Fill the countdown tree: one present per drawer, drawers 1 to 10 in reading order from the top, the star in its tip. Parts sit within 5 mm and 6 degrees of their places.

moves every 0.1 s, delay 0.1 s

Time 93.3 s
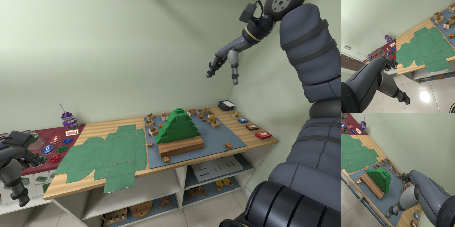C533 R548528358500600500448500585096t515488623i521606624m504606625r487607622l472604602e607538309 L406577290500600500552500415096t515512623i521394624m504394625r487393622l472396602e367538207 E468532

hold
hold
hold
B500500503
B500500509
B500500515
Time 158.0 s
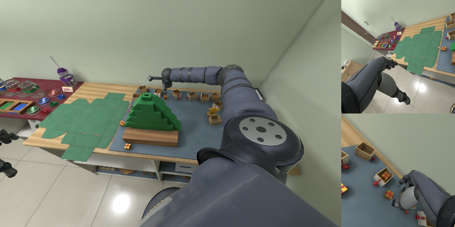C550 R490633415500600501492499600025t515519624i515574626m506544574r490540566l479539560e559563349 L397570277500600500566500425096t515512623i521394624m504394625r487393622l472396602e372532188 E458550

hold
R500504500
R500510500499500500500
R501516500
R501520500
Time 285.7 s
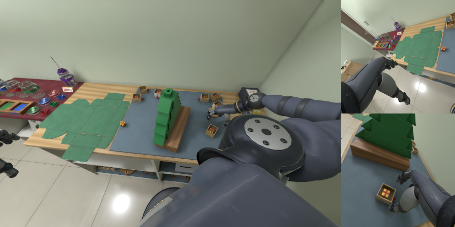C550 R564631342490599486420500560070t515504624i524589625m507589625r490540566l478539559e619547273 L397571277500600500566500425096t515512623i521394624m504394625r487393622l472396602e372532188 E458550

hold
hold
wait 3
R500505499500499500500t500504500i500499500m500499500
R500511499t501513500i499494500m500494499r500500498l501501499
R499517499t500504500i500499500m500498500r499500500l501500500
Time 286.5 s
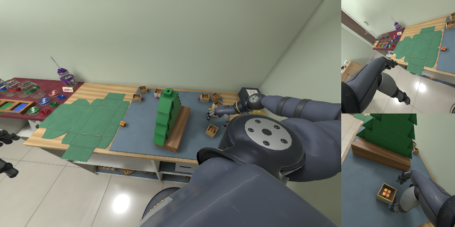C550 R564633342490599486420500559064t515508624i524587626m507588625r490540566l479539559e619548274 L397571277500600500566500425096t515512623i521394624m504394625r487393622l472396602e372532188 E458550

R499522499500499500500t501514499i499493500m500492499r500500498l500500499
R499522499t500496500i500499500m500500501r500500501l500500501
R499517499
R499511499i500502500
R499505499
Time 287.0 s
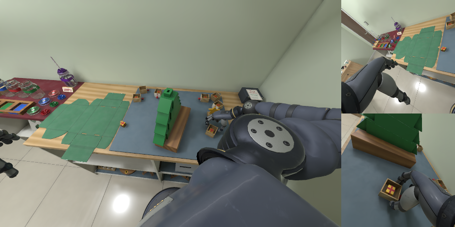C550 R563643341490598486419500559060t515510624i523584626m507585626r490540566l479539560e619552277 L397571277500600500566500425096t515512623i521394624m504394625r487393622l472396602e372532188 E458550

R500502500
hold
hold
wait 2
Rt500509500i500492500m500491500
Rt500512500i500489500m500488500
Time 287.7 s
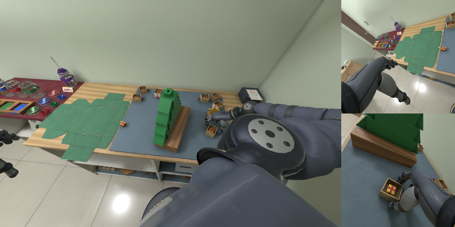C550 R563643341490599486419500559059t515510624i523583626m507584626r490540566l479539560e619552278 L397571277500600500566500425096t515512623i521394624m504394625r487393622l472396602e372532188 E458550

Rt500506500i500493500m500492500
Rt500507499m500497498r500500499l500500499
Rt501519497i500494499m499493498r500500497l500500497
Rt502530493i499488498m499488496
R500498500t502529492i499487497m499487496r500500497l501501497
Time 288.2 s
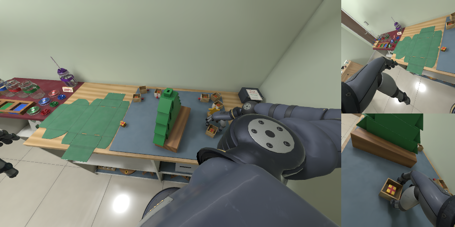C550 R563643341490599486419500559045t515518624i524578626m506578625r490540564l478539557e619552277 L397571277500600500566500425096t515512623i521394624m504394625r487393622l472396602e372532188 E458550

R500494500t503530492i499484497m500483496r500500497l501501498
R500486502500498500500l501501498
R501477506500495500500r500500497l500500498
R501466513500491501500t502529492m499484495l500500498
R502457521500487501500t502527493i498486498m499486496r500501497l500500498
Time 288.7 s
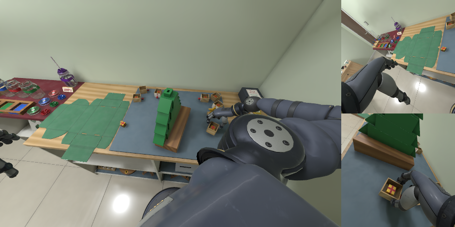C550 R564633344491599486415500553044t515518624i524577625m507577626r490540560l479540554e619550277 L397571277500600500566500425096t515512623i521394624m504394625r487393622l472396602e372532188 E458550

R500452527500484501500t502525494i498487498m499487496r500501497l500501498
R497450529500482500500t502524495i499488498l500501498
R492450531500480500500t502523495m499488497r500501498
R486452531500479500500l500501499
R480454531500478500500t501523495i499489498r499501499
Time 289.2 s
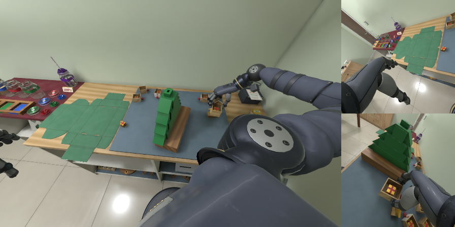C550 R562609358495599484403499524044t515517624i524577626m506577625r490541557l478541552e617549288 L397571277500600500566500425096t515512623i521394624m504394625r487393622l472396602e372532188 E458550

R474457531499478500500
R468461530499478500500
R463465529500478500500
R458469527500478500500t501524495i499488498m500488497r500501500
R453473525500478500500
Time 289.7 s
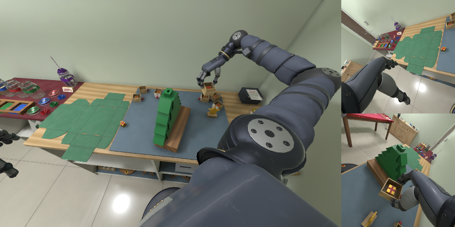C550 R544586376502598483402498479045t515517624i523577625m506577625r490542556l478542551e600550323 L397571277500600500566500425096t515512623i521394624m504394625r487393622l472396602e372532188 E458550

R449478523500479499500
R446483521500479499500e442493543 Le500500501
R444488518500480500500
R443492515501480500500
R442498511501480500500
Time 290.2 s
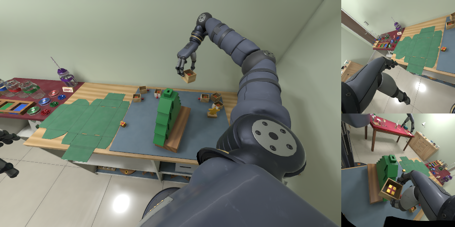C550 R518578386508598484416498446045t515517624i523577625m506577625r490543556l478542551e575548343 L397571277500600500566500425096t515512623i521394624m504394625r487393622l472396602e372532188 E458550

R440501508500481500500
R441507504500482500500
R441513499501483500500e431496505
R445518493501483500500e437496499
R450522487501484500500e447502495
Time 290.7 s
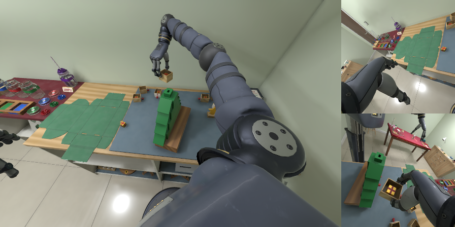C550 R484583389513598488442498419045t515517624i523577625m506577625r490543556l478542551e530545352 L397571277500600500566500425096t515512623i521394624m504394625r487393622l472396602e372532188 E458550

R458529479501485500500e467511496
R468536472500487500500e490519498
R482538466500490500500e514519502
R496538461500493500500
R508535459500495501500
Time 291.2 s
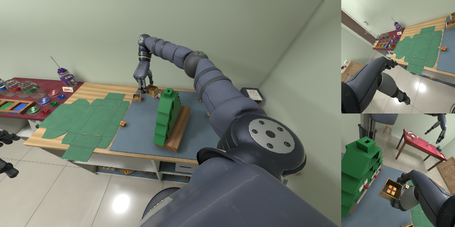C550 R469601373516598492461499408045t515517624i523577625m506577625r490543556l478542551e527553352 L397571277500600500566500425096t515512623i521394624m504394625r487393622l472396602e372532188 E458550

R517532460500497501500
R518526467500499500500
R515517476500500500500
R509509486
R504503495
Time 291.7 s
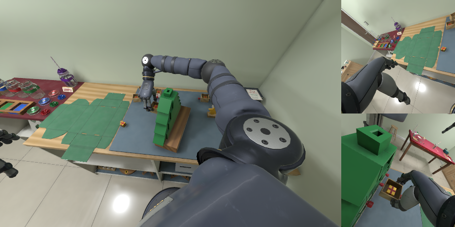C550 R476613358516599494465500406045t515517624i523577625m506577625r490543556l478542551e542559352 L397571277500600500566500425096t515512623i521394624m504394625r487393622l472396602e372532188 E458550

hold
hold
hold
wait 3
R501500500
R502501499
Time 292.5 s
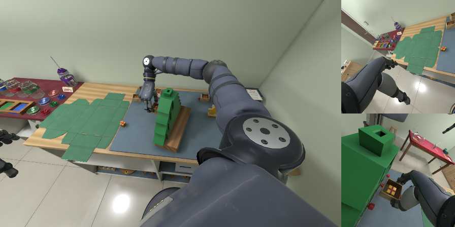C550 R476614358516598493464499407045t515517624i523577625m506577625r490543556l478542551e544560352 L397571277500600500566500425096t515512623i521394624m504394625r487393622l472396602e372532188 E458550

R504501499501500500500
R505500499
R506500499501500500500
R506500498
R505500498
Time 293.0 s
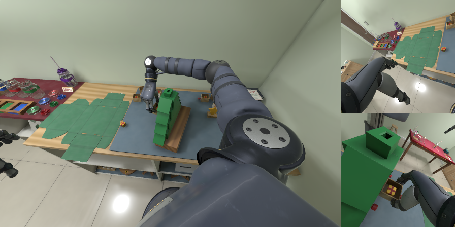C550 R479614357516599495464501407045t515517624i523577625m506577625r490543556l478542551e546560352 L397571277500600500566500425096t515512623i521394624m504394625r487393622l472396602e372532188 E458550

R505499498e504497500
R505499498e504497500
R506500498e505496500
R506501497e507499499
R505499498
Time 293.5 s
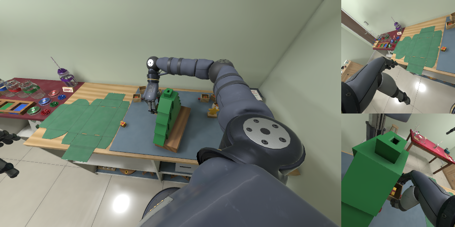C550 R482615356516599495464501407045t515517624i523577625m506577625r490543556l478542551e549559351 L397571277500600500566500425096t515512623i521394624m504394625r487393622l472396602e372532188 E458550

R505500498
R505500498
R506500498
R505499498
R504499498
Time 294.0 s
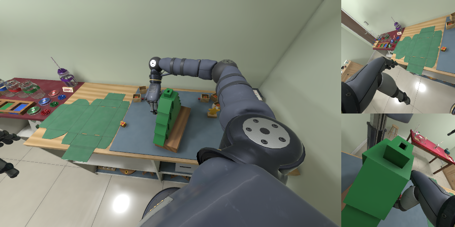C550 R485615355516599495464501407045t515517624i523577625m506577625r490543556l478542551e553559351 L397571277500600500566500425096t515512623i521394624m504394625r487393622l472396602e372532188 E458550

R502500499
hold
R500500500
hold
Rt501520496i499490499m500491498
Rt500508499i500496499m500496499
Rt500499500i500501500m500501500
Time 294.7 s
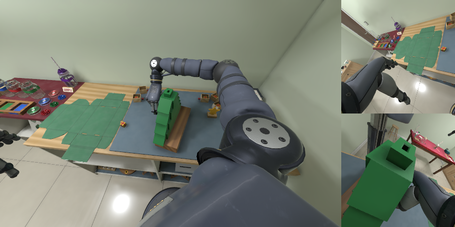C550 R485615355516599495464501407045t515517624i523577626m506577626r490543556l478542551e553559350 L397571277500600500566500425096t515512623i521394624m504394625r487393622l472396602e372532188 E458550

Rt500498500i500502500m500502500
Rt500497500i500503500m500503500
Rt500497500i500504500m500504500
Rt500494500i500505500m500505500r500499504l500500502
Rt500496500i500503500m500503500l501498505
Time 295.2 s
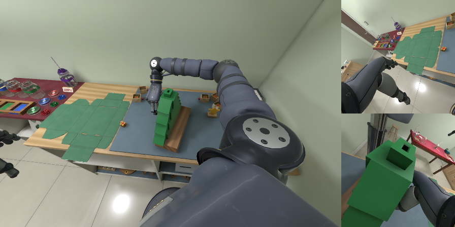C550 R485615355516599495464501407053t515513625i523581625m506581626r490543556l478542551e553559350 L397571277500600500566500425096t515512623i521394624m504394625r487393622l472396602e372532188 E458550

Rr500497504l501497504
Rr500499505l501498505
Rr500499505l500500503
R496500501r500500504l500500503
R490500504
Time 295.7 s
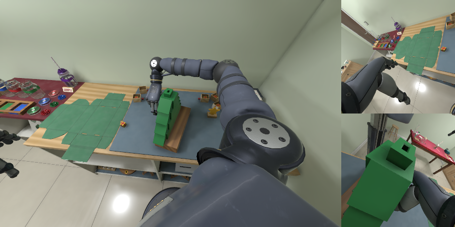C550 R485615355516599495464501407059t515510625i523583625m506583626r490540565l478540558e553559351 L397571277500600500566500425096t515512623i521394624m504394625r487393622l472396602e372532188 E458550

R482501508r500500501
R476502513t500501500
R477506518l500500501
R484510521
R495512520500500500500
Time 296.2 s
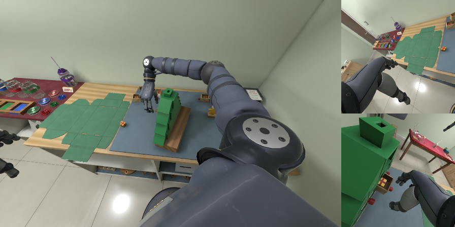C550 R475616362516599494464500407058t515510625i523583625m506583626r490540566l478539559e542560352 L397572277500600500566500425096t515512623i521394624m504394625r487393622l472396602e372532188 E458550

R504510516
R508506509
R509501503e506495501
R509498499500499500500e508494501
R509496497e510499500
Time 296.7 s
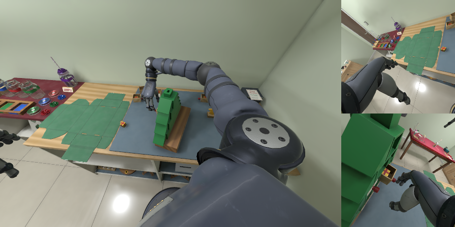C550 R478619367516599494465500406058t515510625i523583625m506583626r490540566l478539560e539561352 L397571277500600500566500425096t515512623i521394624m504394625r487393622l472396602e372532188 E458550

R512497495e514499500
R515498495
R513499495
R510499496
R507500497
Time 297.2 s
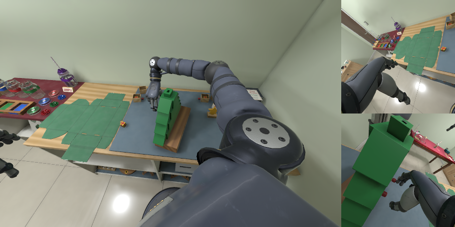C550 R484618365516599494465500406058t515510625i523583625m506583626r490540566l478539560e546560351 L397571277500600500566500425096t515512623i521394624m504394625r487393622l472396602e372532188 E458550

hold
R501500500
R501500500
hold
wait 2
R497499501t500498500i500502500m500502500
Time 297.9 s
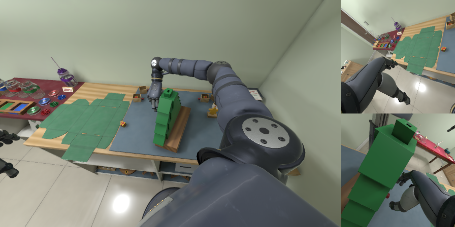C550 R485619364516599494465500406058t515510625i523583625m506583626r490540566l478539560e548560351 L397571277500600500566500425096t515512623i521394624m504394625r487393622l472396602e372532188 E458550

R493499503500501500500
R487498507501504501500
R483498512501509503500
R482499520503516505500
R483501528505523507500
